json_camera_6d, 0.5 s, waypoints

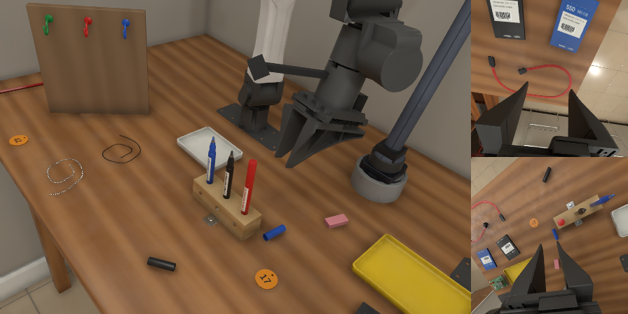R 74 -2 574, -30 86 40, -44 -50 74, 27. L 195 267 354, -15 79 60, 66 53 -53, 75. Camera 519, 10 -78 -62
{"right": {"position": [0.074, -0.002, 0.574], "rotation": [-0.844, -0.048, -0.534, -0.441, -0.502, 0.744], "gripper": 0.027}, "left": {"position": [0.195, 0.267, 0.354], "rotation": [0.739, -0.312, 0.596, 0.656, 0.534, -0.533], "gripper": 0.075}}

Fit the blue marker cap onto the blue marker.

{"right": {"position": [0.079, 0.096, 0.657], "rotation": [-0.744, 0.113, -0.659, -0.574, -0.614, 0.543], "gripper": 0.027}, "left": {"position": [0.195, 0.267, 0.354], "rotation": [0.739, -0.312, 0.596, 0.656, 0.534, -0.533], "gripper": 0.075}}
